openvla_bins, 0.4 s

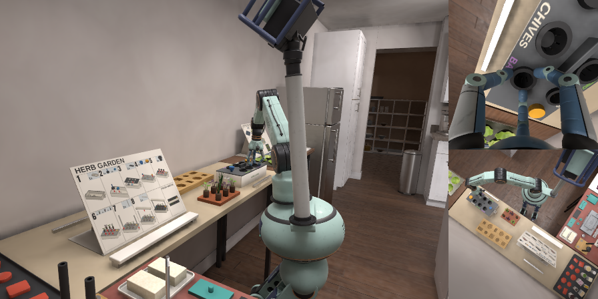R 190 88 1786, -4 98 19, -87 -13 47, 41, tips 0 -28 146, 25 14 146, -26 14 146. Base. Camera 517, 3 -98 -19

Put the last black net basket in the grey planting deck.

128 129 128 128 128 128 78 128 120 130 139 133 132 117 133 131 128 128 128
